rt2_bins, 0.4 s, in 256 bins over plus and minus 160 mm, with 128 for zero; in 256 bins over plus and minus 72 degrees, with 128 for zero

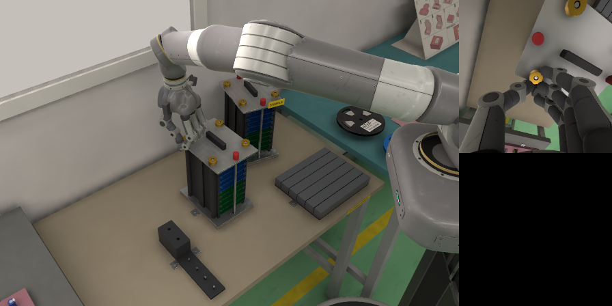R 664 -245 1026, -6 3 -100, -95 32 7, 5, tips 0 -16 175, 30 17 179, 0 13 178, -30 8 175. Base. Camera 419 706 1826, 9 -75 -66, -99 -13 1

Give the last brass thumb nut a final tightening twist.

0 128 128 128 128 128 128 207 128 119 129 128 135 129 128 137 128 128 138 130 128 128 128
